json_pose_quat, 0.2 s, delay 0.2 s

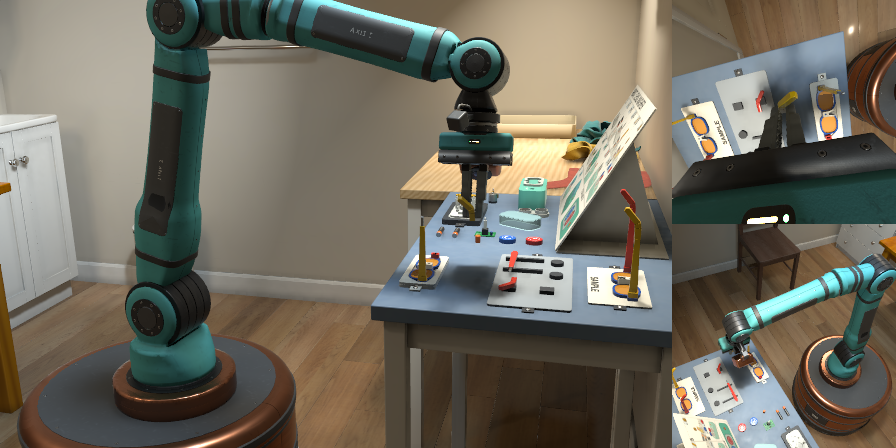R 704 148 129, 10 -22 -97, -91 -41 0, 8. Camera 1307 -836 432, -65 71 -27, 74 67 -3
{"arm": {"position": [0.704, 0.148, 0.129], "rotation": [0.067, 0.834, -0.538, 0.103], "gripper": 0.008}}

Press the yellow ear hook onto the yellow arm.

{"arm": {"position": [0.662, 0.128, 0.143], "rotation": [0.161, 0.802, -0.519, 0.247], "gripper": 0.000}}
